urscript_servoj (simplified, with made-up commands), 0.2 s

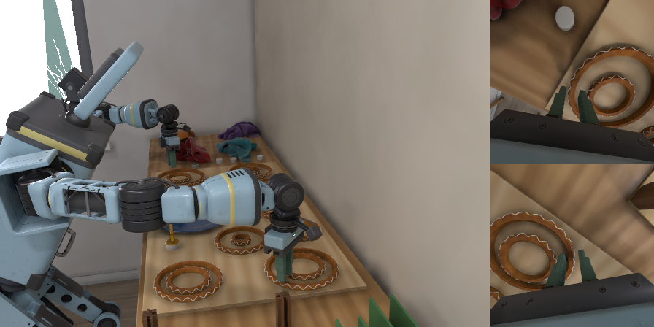R joints 128 44 -102 54 -82 89 50, 635 -444 51, -1 0 -100, -65 -76 1, 24. L joints 133 89 -99 121 -88 94 50, 382 451 52, -1 0 -100, 32 -95 0, 24. Torso joints 358. Base. Camera 410 -1366 652, 14 94 -32, 99 -16 -4
right: servoj([2.2345, 0.7725, -1.7779, 0.9471, -1.4301, 1.5447, 0.8749])
right: rq_move(199)
left: servoj([2.3255, 1.5610, -1.7258, 2.1037, -1.5300, 1.6336, 0.8669])
left: rq_move(200)
set_torso([0.358])
set_base([0.000, 0.000, 0.0000])

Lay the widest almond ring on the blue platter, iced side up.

right: servoj([2.2348, 0.7732, -1.7779, 0.9483, -1.4301, 1.5447, 0.8752])
left: servoj([2.2902, 1.5627, -1.7443, 2.1127, -1.5692, 1.5859, 0.8728])
